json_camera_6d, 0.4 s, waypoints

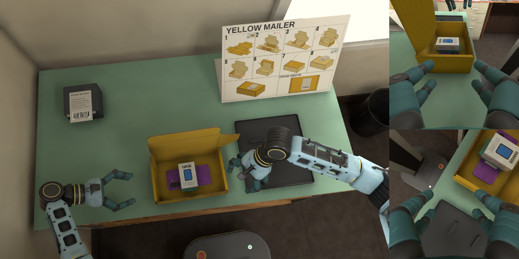R 151 148 985, -28 51 81, -64 -73 24, 64, tips 19 -40 131, 19 40 131, -19 40 131, -19 -40 131. L -207 188 993, 90 -1 44, 17 94 -31, 61, tips 19 39 131, 19 -39 131, -19 -39 131, -19 39 131. Base. Camera 1104, 1 -32 -95
{"right": {"position": [0.151, 0.148, 0.985], "rotation": [-0.714, 0.456, -0.531, -0.641, -0.730, 0.235], "gripper": 0.064, "thumb": [0.019, -0.040, 0.131], "index": [0.019, 0.040, 0.131], "middle": [-0.019, 0.040, 0.131], "ring": [-0.019, -0.040, 0.131]}, "left": {"position": [-0.207, 0.188, 0.993], "rotation": [0.410, -0.354, -0.841, 0.165, 0.935, -0.313], "gripper": 0.061, "thumb": [0.019, 0.039, 0.131], "index": [0.019, -0.039, 0.131], "middle": [-0.019, -0.039, 0.131], "ring": [-0.019, 0.039, 0.131]}, "base": [0.000, 0.000, 0.000]}

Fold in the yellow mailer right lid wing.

{"right": {"position": [0.183, 0.115, 0.993], "rotation": [-0.804, 0.143, -0.578, -0.365, -0.885, 0.290], "gripper": 0.064, "thumb": [0.019, -0.040, 0.131], "index": [0.019, 0.041, 0.131], "middle": [-0.019, 0.039, 0.131], "ring": [-0.019, -0.041, 0.131]}, "left": {"position": [-0.207, 0.188, 0.993], "rotation": [0.414, -0.351, -0.840, 0.155, 0.936, -0.315], "gripper": 0.062, "thumb": [0.019, 0.039, 0.131], "index": [0.019, -0.039, 0.131], "middle": [-0.019, -0.039, 0.131], "ring": [-0.019, 0.039, 0.131]}, "base": [0.000, 0.000, 0.000]}
